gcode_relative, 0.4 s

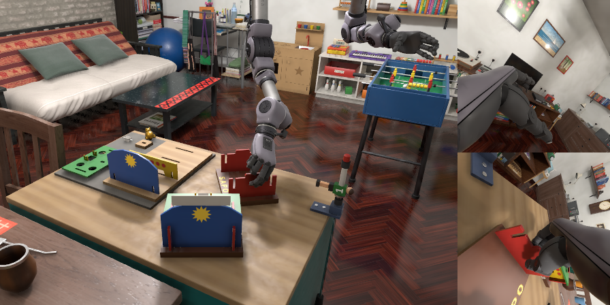R 536 -401 857, -3 -48 -88, 100 -4 -2, 18, tips 15 30 125, 22 64 125, 5 63 126, -11 40 64, -27 39 56. L 431 186 1213, 83 -52 -18, -55 -81 -21, 96, tips 15 12 123, 26 -105 124, 5 -106 125, -16 -106 122, -40 -102 103. Base. Camera 1418 -762 1443, -85 27 -46, 29 96 2

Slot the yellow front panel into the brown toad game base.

T1 G91 G1 X-0.2 Y-0.1 Z8.9 A0.0 B0.0 C0.0 S18.6
T1 M100 (ring) 0.3 0.0 1.1
T1 M100 (little) 0.1 -0.4 1.3
